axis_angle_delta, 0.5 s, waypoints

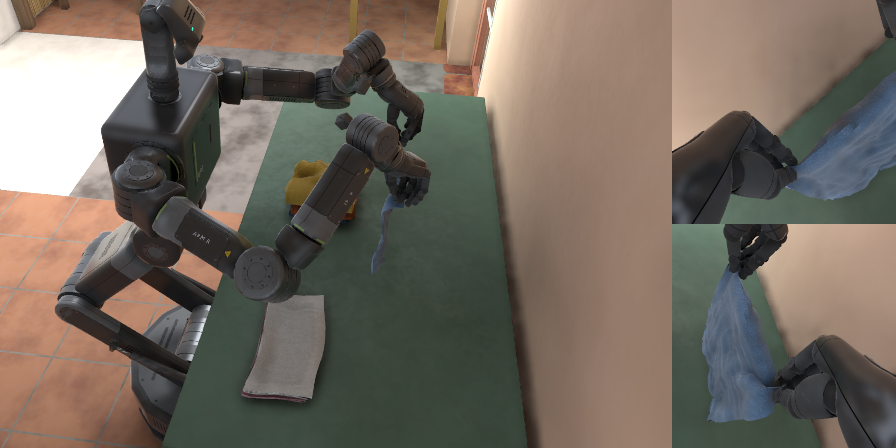R 540 -118 1098, -1 0 -100, 70 72 -1, 0, tips 16 43 124, 22 55 127, 5 41 121, -13 47 121, -28 49 109. L 538 85 1098, 0 0 -100, -99 14 0, 0, tips 15 -39 125, 22 -52 126, 3 -49 126, -12 -47 122, -28 -49 110. Base. Camera 513 -1055 1878, -8 73 -68, 99 13 2

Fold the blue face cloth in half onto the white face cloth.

right position: -5.1 -2.1 -0.7; rotation: 0.04 -0.72 -0.70 0.6; thumb: 0.7 4.4 -3.0; index: -0.4 -3.0 -1.6; middle: 0.0 -0.4 -0.3; ring: 0.0 0.1 0.0; little: 0.0 0.0 0.0
left position: -4.8 -2.0 -0.7; rotation: -0.38 0.91 0.20 0.3; thumb: 0.7 -4.6 -2.9; index: -0.4 2.8 -1.5; middle: 0.2 1.4 -0.9; ring: 0.0 -0.1 0.0; little: 0.0 0.0 0.0
base: -0.1 0.0 0.0
